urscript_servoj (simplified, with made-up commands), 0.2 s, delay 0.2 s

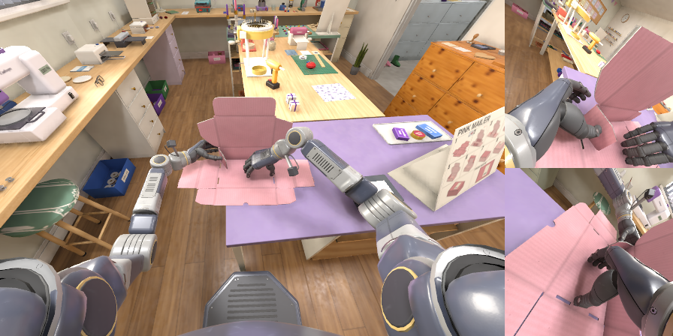R joints 31 56 -70 77 78 -71 -59, 520 -45 817, 14 1 -99, -1 100 1, 81, tips 16 -1 125, 21 96 126, 4 94 125, -12 94 122, -28 96 106. L joints 31 37 -32 53 98 -59 -7, 625 122 850, -2 -97 -24, -100 2 0, 66, tips 14 -6 124, 21 -87 126, 4 -87 125, -12 -88 122, -28 -90 109. Torso joints 520. Base. Head -2 51. Camera 106 -1 1375, 62 -2 -78, -3 -100 0
right: servoj([0.5352, 0.9717, -1.2169, 1.3430, 1.3664, -1.2378, -1.0272])
right: rq_move(41)
right: set_thumb([0.016, -0.001, 0.125])
right: set_index([0.021, 0.096, 0.126])
right: set_middle([0.004, 0.094, 0.125])
right: set_ring([-0.012, 0.094, 0.122])
right: set_little([-0.028, 0.096, 0.106])
left: servoj([0.5373, 0.6399, -0.5524, 0.9246, 1.7137, -1.0337, -0.1270])
left: rq_move(80)
left: set_thumb([0.014, -0.006, 0.124])
left: set_index([0.021, -0.087, 0.126])
left: set_middle([0.004, -0.087, 0.125])
left: set_ring([-0.012, -0.088, 0.122])
left: set_little([-0.028, -0.090, 0.109])
set_torso([0.520])
set_base([0.000, 0.000, 0.0000])
set_head([-0.0273, 0.8961])

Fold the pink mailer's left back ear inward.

right: servoj([0.5375, 0.9538, -1.2233, 1.3214, 1.3669, -1.2272, -1.0631])
right: rq_move(38)
right: set_thumb([0.013, -0.002, 0.125])
right: set_index([0.023, 0.096, 0.125])
right: set_ring([-0.012, 0.095, 0.122])
left: servoj([0.4931, 0.6180, -0.5567, 0.9589, 1.6951, -0.9749, -0.0988])
left: rq_move(113)
left: set_thumb([0.015, -0.017, 0.124])
left: set_index([0.021, -0.084, 0.126])
left: set_middle([0.004, -0.085, 0.125])
left: set_ring([-0.012, -0.082, 0.122])
left: set_little([-0.028, -0.084, 0.109])
